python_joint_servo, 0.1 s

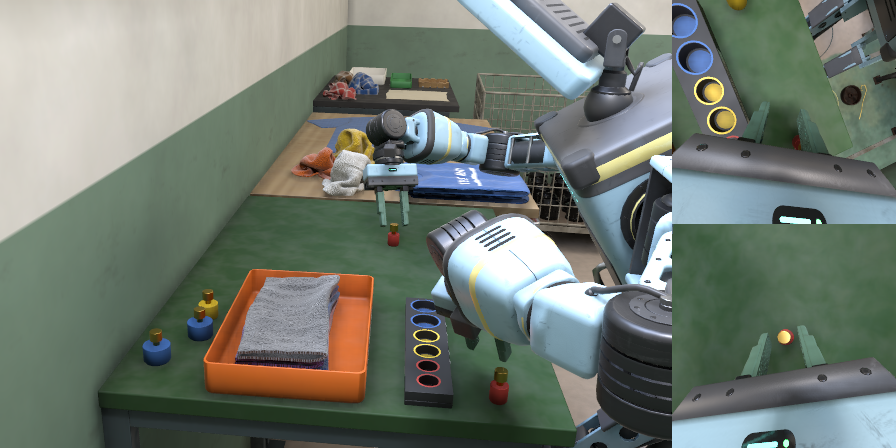R joints 85 61 -44 102 105 -97 108, 467 -300 55, -16 48 -86, 94 33 1, 38. L joints 123 74 -95 140 -68 71 -59, 297 206 53, -25 -42 -87, -86 51 0, 40. Torso joints 338. Base. Camera 395 1073 530, 13 -93 -33, -99 -15 2
right.servo_j([1.478, 1.063, -0.762, 1.778, 1.837, -1.693, 1.888])
right.gripper.move(0.038)
left.servo_j([2.151, 1.284, -1.663, 2.440, -1.178, 1.235, -1.033])
left.gripper.move(0.040)
torso.move(0.338)
base.move(0.000, 0.000, 0.000)

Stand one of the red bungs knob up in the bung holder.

right.servo_j([1.470, 1.064, -0.764, 1.777, 1.831, -1.685, 1.882])
left.servo_j([2.137, 1.283, -1.670, 2.440, -1.196, 1.225, -1.036])
